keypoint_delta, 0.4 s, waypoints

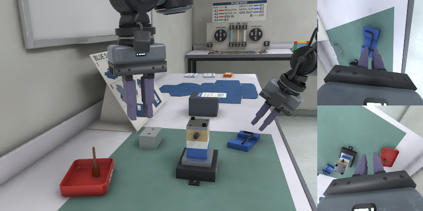R -40 148 502, 0 100 0, -93 0 -36, 21. L 277 269 751, -44 85 29, 68 52 -51, 15. Camera 340, -1 27 96, 100 4 0

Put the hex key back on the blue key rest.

R500500500536500514463500486 L516451487528520483474477524
